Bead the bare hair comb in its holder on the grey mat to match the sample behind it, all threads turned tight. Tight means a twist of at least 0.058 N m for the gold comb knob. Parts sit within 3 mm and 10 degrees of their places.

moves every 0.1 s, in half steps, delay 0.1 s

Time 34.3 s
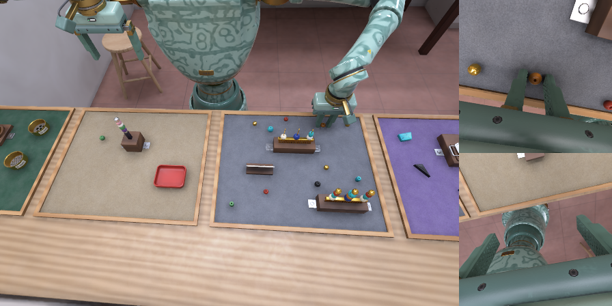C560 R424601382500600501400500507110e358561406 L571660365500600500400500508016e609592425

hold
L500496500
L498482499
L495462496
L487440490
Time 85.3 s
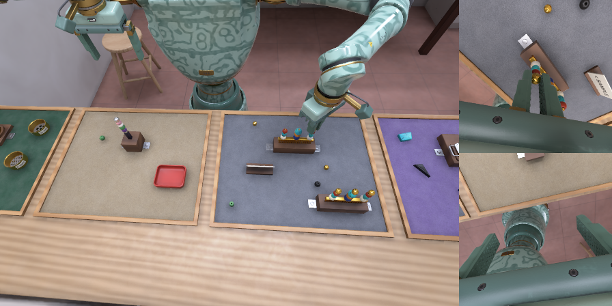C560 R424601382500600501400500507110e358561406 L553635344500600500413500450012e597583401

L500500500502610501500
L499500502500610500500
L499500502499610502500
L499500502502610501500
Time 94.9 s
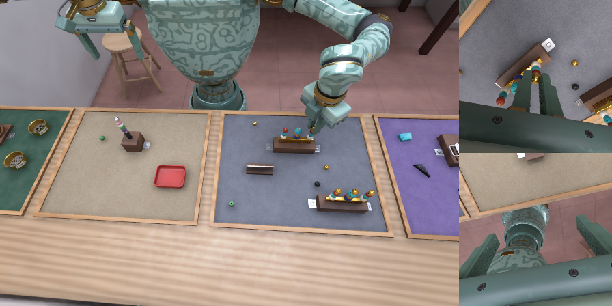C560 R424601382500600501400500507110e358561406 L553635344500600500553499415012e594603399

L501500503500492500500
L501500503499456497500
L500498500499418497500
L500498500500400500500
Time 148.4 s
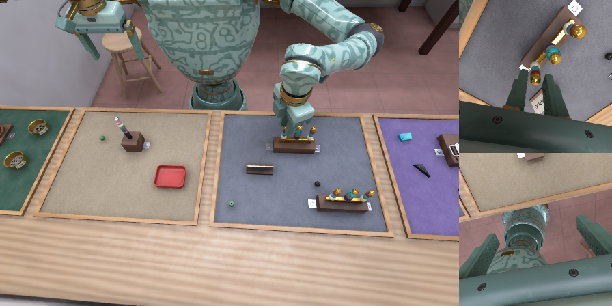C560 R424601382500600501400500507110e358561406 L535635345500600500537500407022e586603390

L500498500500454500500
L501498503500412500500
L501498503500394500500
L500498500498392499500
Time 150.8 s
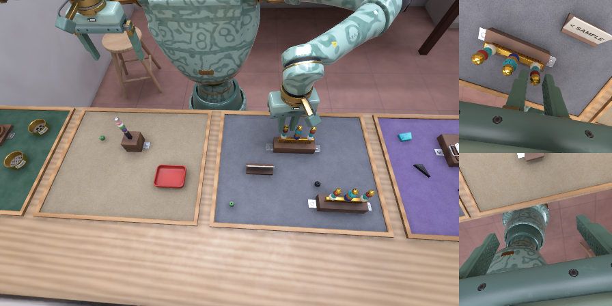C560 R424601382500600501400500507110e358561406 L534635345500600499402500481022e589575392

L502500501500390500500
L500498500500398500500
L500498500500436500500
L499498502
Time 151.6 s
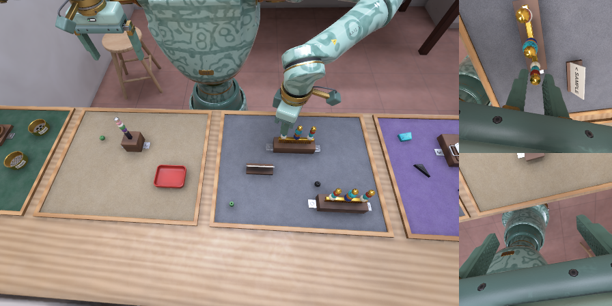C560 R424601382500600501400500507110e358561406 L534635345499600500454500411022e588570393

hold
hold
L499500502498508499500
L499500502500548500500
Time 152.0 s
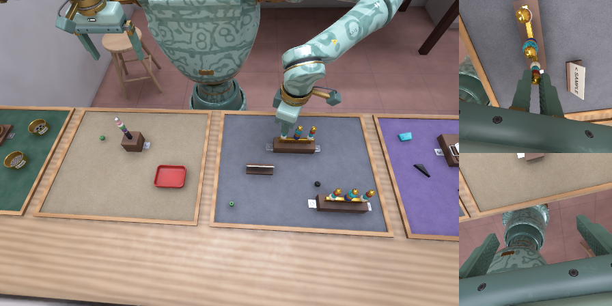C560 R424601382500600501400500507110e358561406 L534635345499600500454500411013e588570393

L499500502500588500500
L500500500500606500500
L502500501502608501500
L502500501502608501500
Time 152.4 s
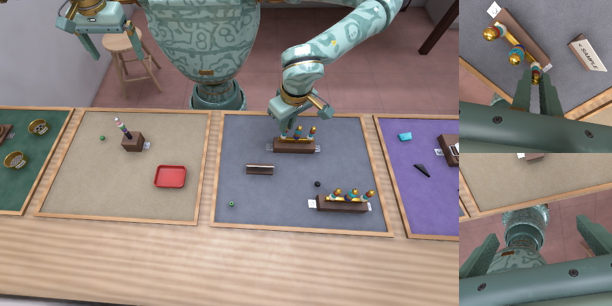C560 R424601382500600501400500507110e358561406 L534635345500600500409500458013e588573392

L499500502500610500500
L499500502500610500500
L499500502502610501500
L499500502502610501500
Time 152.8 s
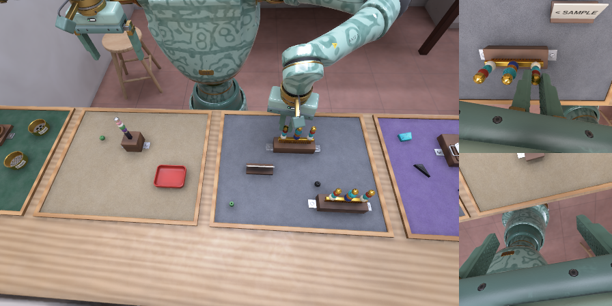C560 R424601382500600501400500507110e358561406 L534635345500600500408500539013e589579392

L499500502500608500500
L501500503500608500500
L502500501502610501500
L500500500502610501500
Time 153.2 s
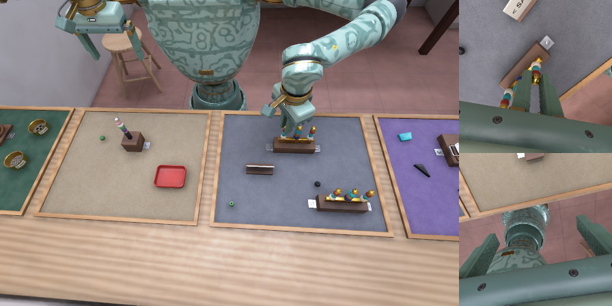C560 R424601382500600501400500507110e358561406 L534635345500600499467501594013e590583392

L499502502502610501500
L501500503502610501500
L501500503502608501500
L499502502502608501500
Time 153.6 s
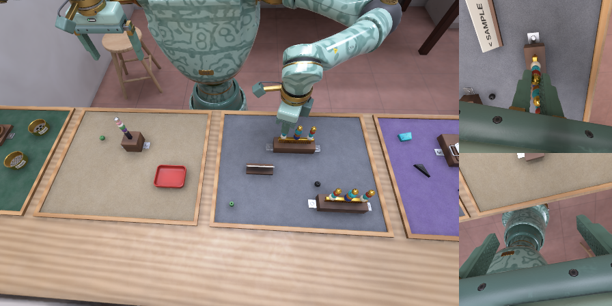C560 R424601382500600501400500507110e358561406 L534635345500600500548500588013e589588391

L499502502502610501500
L501500503501610503500
L501500503499610502500
L500502500500610500500
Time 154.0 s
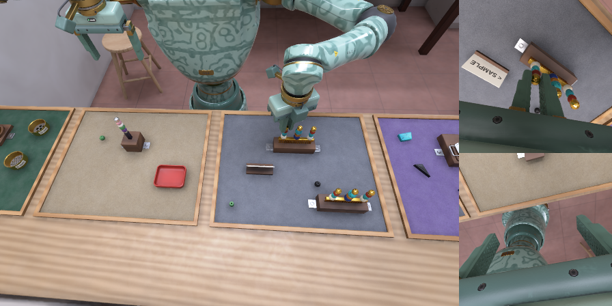C560 R424601382500600501400500507110e358561406 L535635345500600500597500523013e589593391

L500502500500610500500
L500502500502608501500
L500502500502608501500
L500502500501610503500
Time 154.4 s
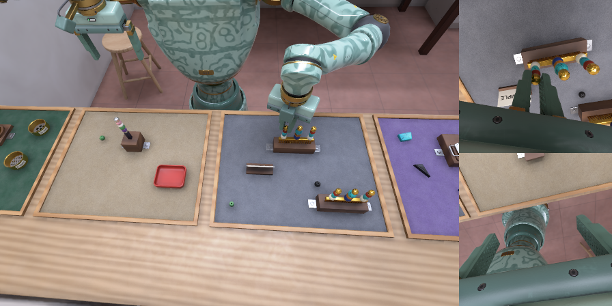C560 R424601382500600501400500507110e358561406 L535635345500600500583500444013e588598390

L499500502499602502500
L499500502499564502500
hold
hold
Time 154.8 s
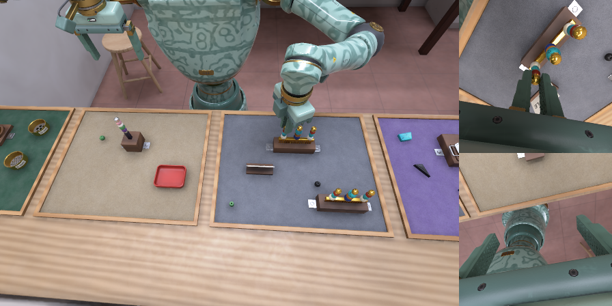C560 R424601382500600501400500507110e358561406 L535635345500600500536500407013e586603390

hold
hold
L499500502500500500510
hold
L500500500
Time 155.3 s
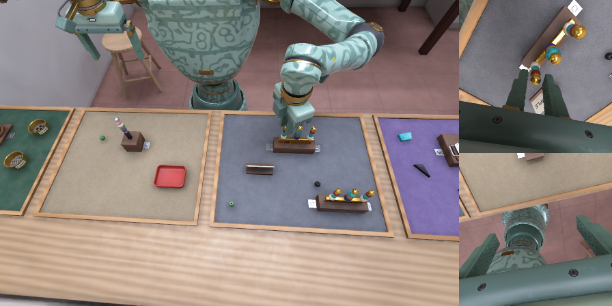C560 R424601382500600501400500507110e358561406 L535635345500600500537500407023e586603390

hold
L500500500500492500500
L499500502500454500500
L501498503500412500500
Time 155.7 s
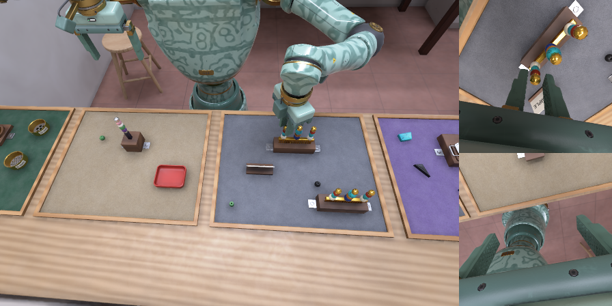C560 R424601382500600501400500507110e358561406 L534635345500600500543500410023e586603390

L502498501500394500500
L500498500500392500500
L500498500499390497500
L499498502499390497500
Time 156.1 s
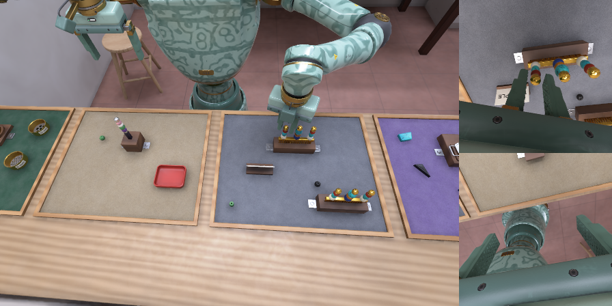C560 R424601382500600501400500507110e358561406 L535635345500600500595500468023e588597391

L499498502500392500500
L501498503500392500500
L502498501498390499500
L500498500498390499500
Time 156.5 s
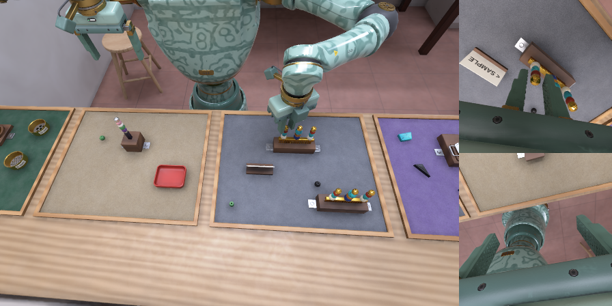C560 R424601382500600501400500507110e358561406 L535635345500600500588500548023e589592391

L499500502500390500500
L499500502500390500500
L500498500500392500500
L500498500501392498500
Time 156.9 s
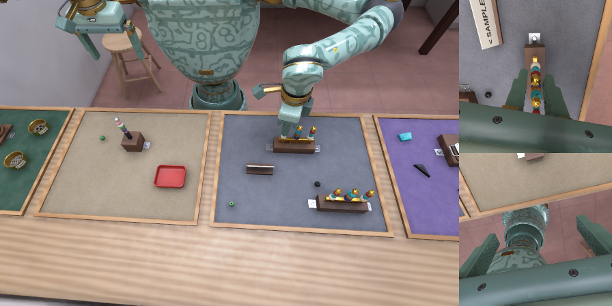C560 R424601382500600501400500507110e358561406 L534635345500600500522500597023e590587392

L500498500501390498500
L499498502498390499500
L499498502498392499500
L501498503500392500500
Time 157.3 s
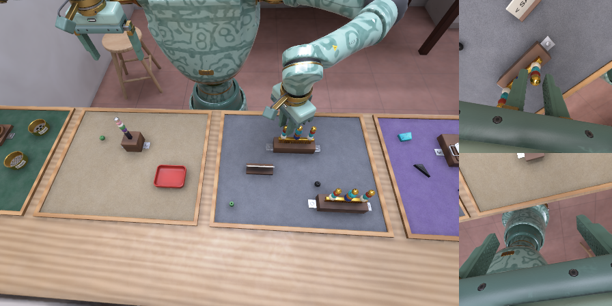C560 R424601382500600501400500507110e358561406 L534635345500600500443500582023e589582392

L500498500500390500500
L500500500500390500500
L500500500500392500500
L500498500498392499500
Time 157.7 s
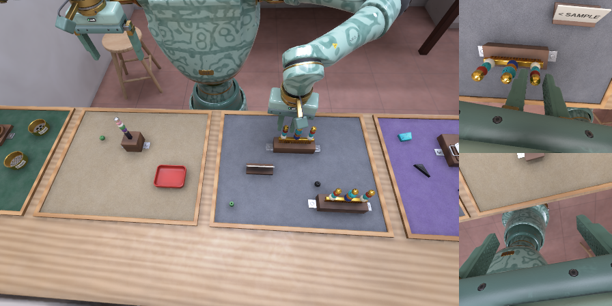C560 R424601382500600501400500507110e358561406 L534635345500600500401500513023e589578392

L499498502499390497500
L499498502500390500500
L500498500500390500500
L502498501500398500500
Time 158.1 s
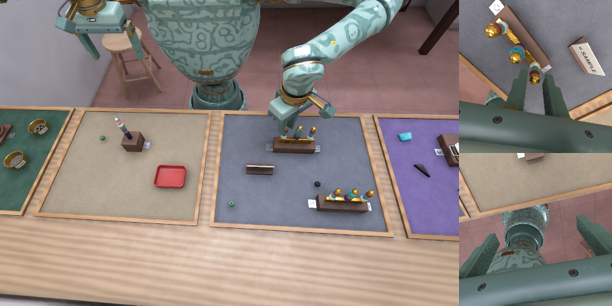C560 R424601382500600501400500507110e358561406 L534635345500600500424500435023e588573392

L501498503498438499500
L499498502498480499500
L499500502500498500500
hold
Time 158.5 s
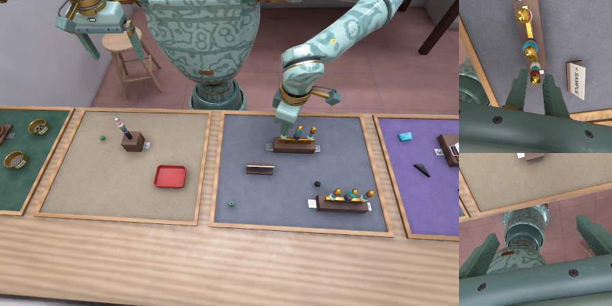C560 R424601382500600501400500507110e358561406 L534635345500600500454500411023e588570393

hold
L500498500500500500500
L500498500500500500477
hold
hold
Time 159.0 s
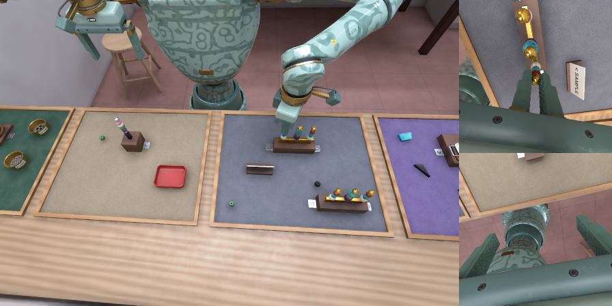C560 R424601382500600501400500507110e358561406 L534635345500600500454500411012e587570393

hold
L499500502500524500500
L499500502500570500500
L499500502502600501500
L502500501502608501500
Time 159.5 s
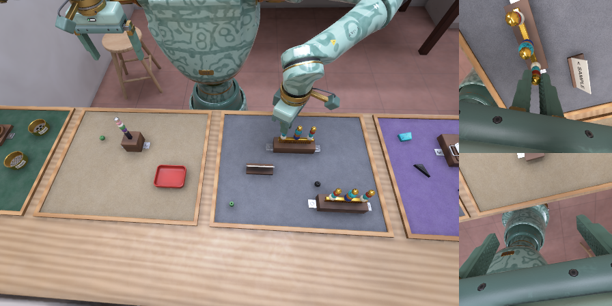C560 R424601382500600501400500507110e358561406 L534635345500600500434500425012e588572393

L502500501502608501500
L499500502500608500500
L499500502500610500500
L499500502502610501500
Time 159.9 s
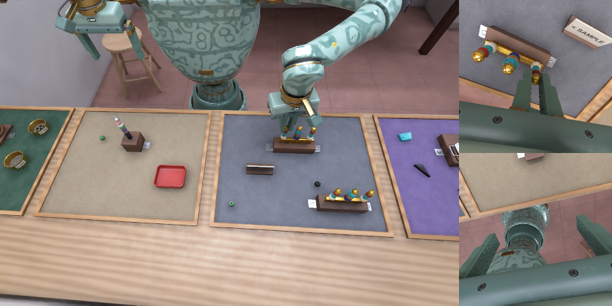C560 R424601382500600501400500507110e358561406 L534635345500600500400500498012e589577392

L500500500502610501500
L500500500500610500500
L501500503499608502500
L501500503501608503500
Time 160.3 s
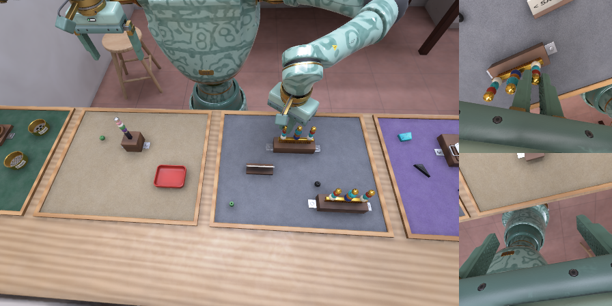C560 R424601382500600501400500507110e358561406 L534635345500600500432500573012e589582392

L500500500502610501500
L500500500500610500500
L499500502500610500500
L501500503500610500500
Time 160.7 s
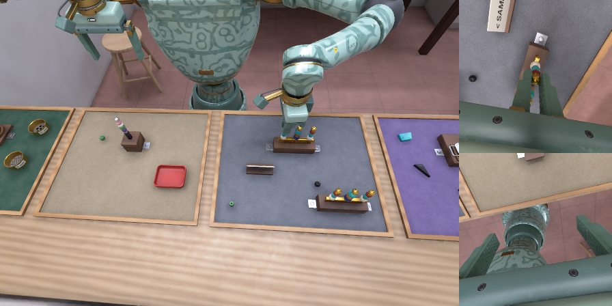C560 R424601382500600501400500507110e358561406 L534635345500600500508500600012e589587391

L499500502502610501500
L499500502502608501500
L501500503502608501500
L501500503500610500500
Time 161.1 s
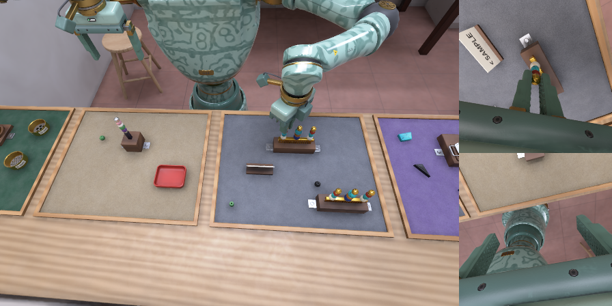C560 R424601382500600501400500507110e358561406 L534635345500600500580500561012e589591391

L500500500500610500500
L500500500502610501500
L500500500501608503500
L499500502501608503500
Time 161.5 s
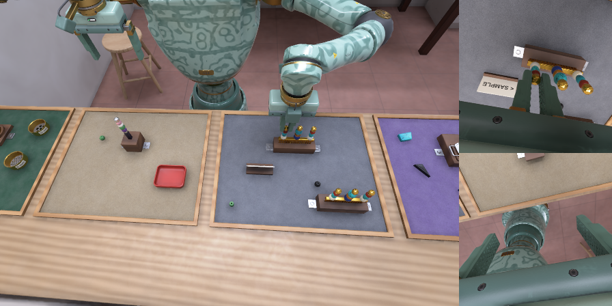C560 R424601382500600501400500507110e358561406 L535635345500600500598500481012e588596391

L499500502499610502500
L499500502500610500500
L499500502502584501500
L500500500502540501500
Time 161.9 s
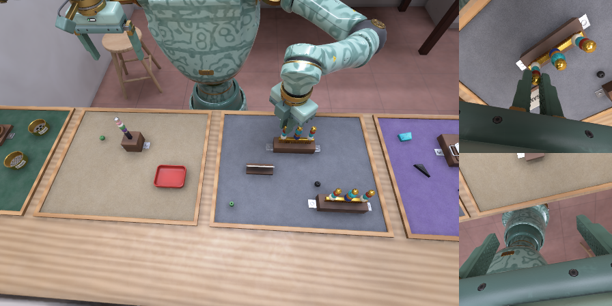C560 R424601382500600501400500507110e358561406 L535635345500600500545499411012e586603390

hold
hold
L501500503500498500510
hold
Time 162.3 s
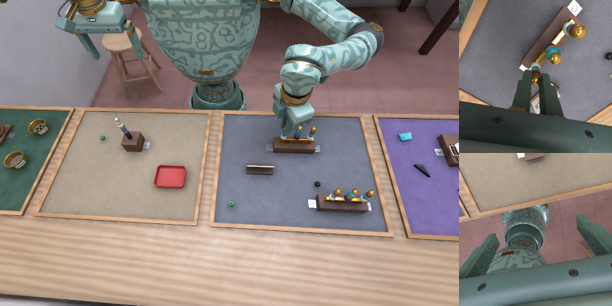C560 R424601382500600501400500507110e358561406 L535635345500600500536500407012e586603390

hold
hold
L500500500500492500500
L500500500500454500500
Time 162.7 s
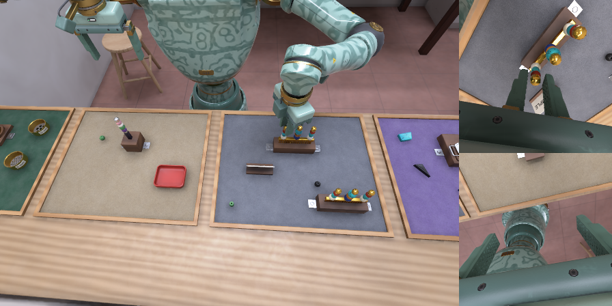C560 R424601382500600501400500507110e358561406 L535635345500600500537500407022e586603390

L499498502498414499500
L499496502498394499500
L500498500498390499500
L500498500500390500500
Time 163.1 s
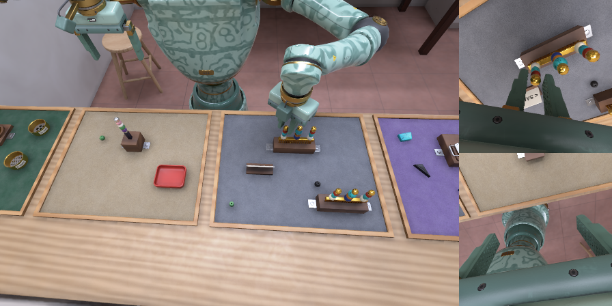C560 R424601382500600501400500507110e358561406 L534635345500600500586500449022e588597391

L502498501500392500500
L501498503498392499500
L499500502498390499500
L500500500500390500500
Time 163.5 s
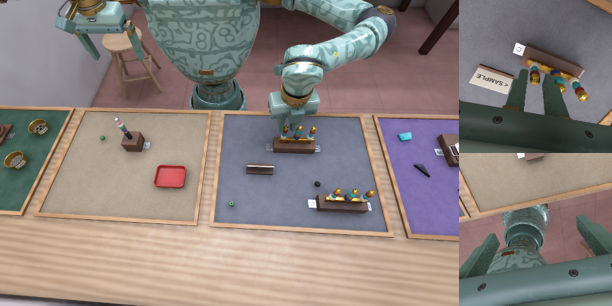C560 R424601382500600501400500507110e358561406 L535635345500600500598500519022e589593391

L500498500500390500500
L499498502500392500500
L499498502500392500500
L500498500501392498500
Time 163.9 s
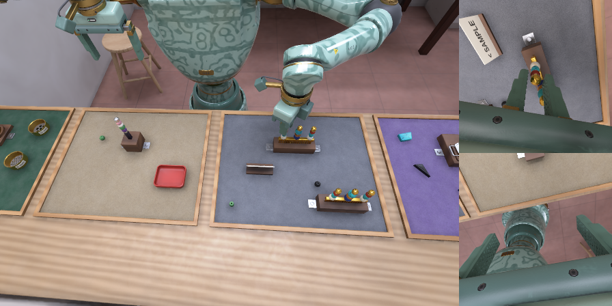C560 R424601382500600501400500507110e358561406 L534635345499600500551500586022e590588392

L500498500499390497500
L499498502498390499500
L499498502500390500500
L500498500500392500500
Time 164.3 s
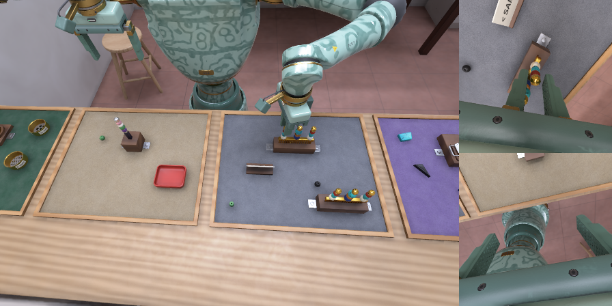C560 R424601382500600501400500507110e358561406 L534635345500600500461500592022e589582392

L500498500500392500500
L499500502500390500500
L499500502498390499500
L500498500499392497500
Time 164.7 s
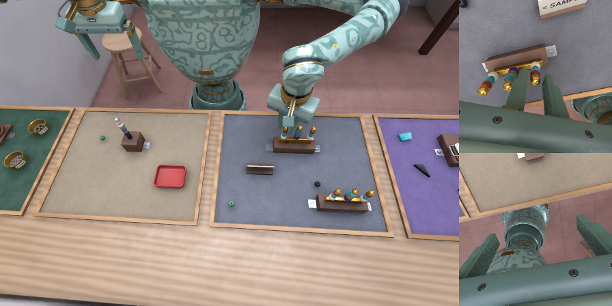C560 R424601382500600501400500507110e358561406 L534635345500600500410500543022e589579392

L502498501500392500500
L500498500500390500500
L499498502500390500500
L499498502498390499500
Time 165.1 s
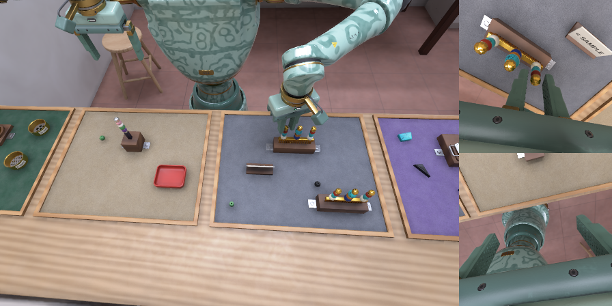C560 R424601382500600501400500507110e358561406 L534635345500600500408500462022e588574392

L501498503498398499500
L502498501500438500500
L500500500500478500500
hold
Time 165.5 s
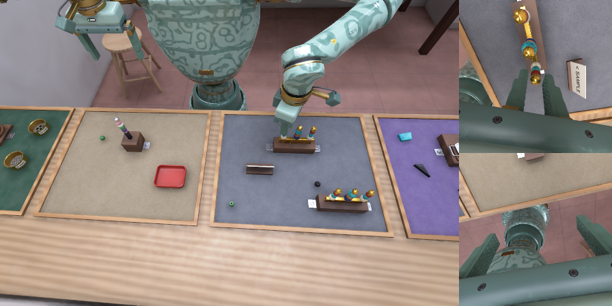C560 R424601382500600501400500507110e358561406 L534635345500600500453500412022e588570393

L499498502
L499498502500502500478
hold
hold
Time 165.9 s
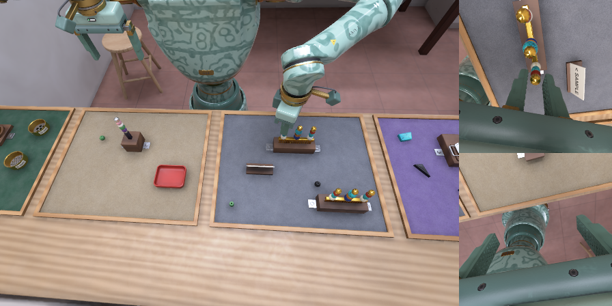C560 R424601382500600501400500507110e358561406 L534635345500600500454500411012e588570393

hold
L499498502500508500500
L499500502500546500500
L500500500500588500500
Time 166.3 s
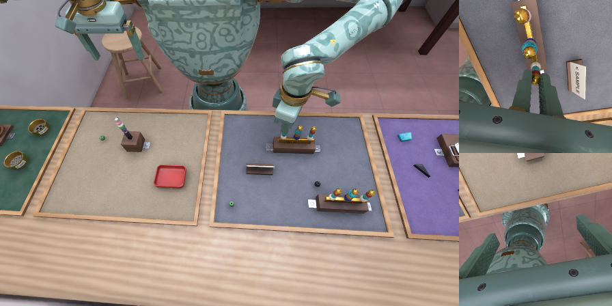C560 R424601382500600501400500507110e358561406 L534635345500600500448500415012e588570393

L502500501502606501500
L502500501502610501500
L499500502500608500500
L499500502500608500500
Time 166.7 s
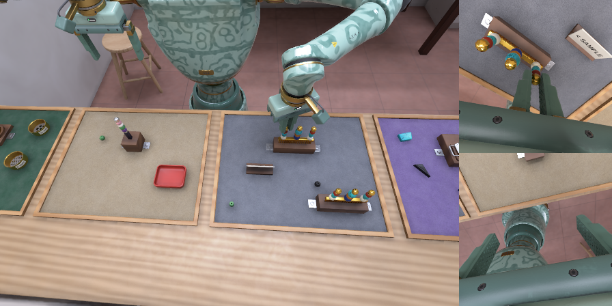C560 R424601382500600501400500507110e358561406 L534635345500600500402500478012e589575392

L501500503502610501500
L501500503502610501500
L500500500502610501500
L500500500502610501500
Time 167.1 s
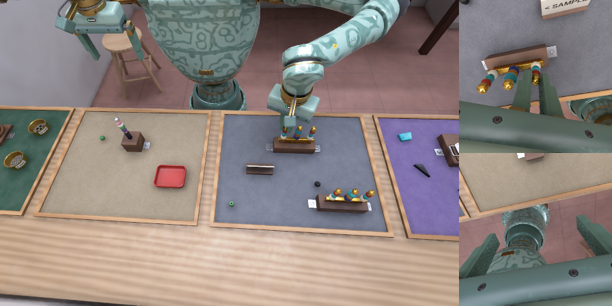C560 R424601382500600501400500507110e358561406 L534635345500600500418500557012e589580392

L499500502500610500500
L501500503500608500500
L501500503502608501500
L499500502502610501500e499514497
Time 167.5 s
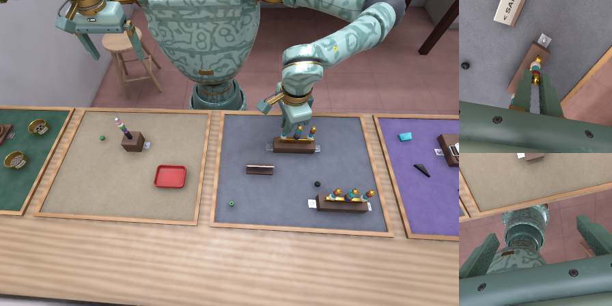C560 R424601382500600501400500507110e358561406 L534635345500600500487500599012e590585392

L499500502502610501500
L501500503502610501500
L501500503500608500500
L499500502500608500500
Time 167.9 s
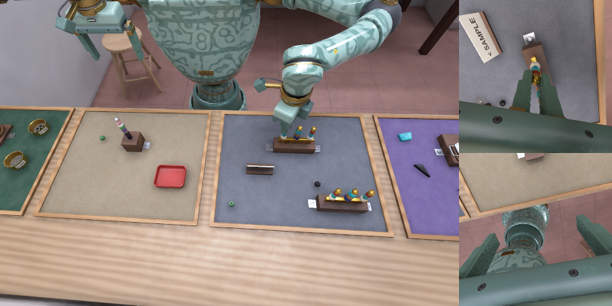C560 R424601382500600501400500507110e358561406 L534635345500600500565500576012e589589391

L499500502502610501500
L500500500502610501500
L500500500502610501500
L499500502501610503500
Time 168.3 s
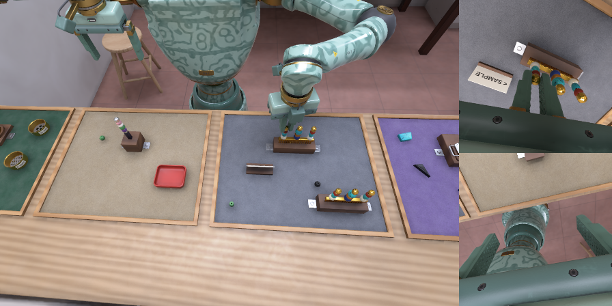C560 R424601382500600501400500507110e358561406 L535635345500600500600500503012e589594391

L499500502499608502500
L499500502500610500500
L499500502502610501500
L500500500502602501500
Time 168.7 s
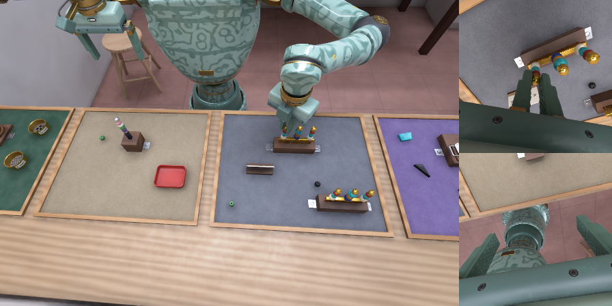C560 R424601382500600501400500507110e358561406 L535635345500600500569499427012e588599390

L499500502501562503500
L501500503499522502500
L501500503500504500500
hold
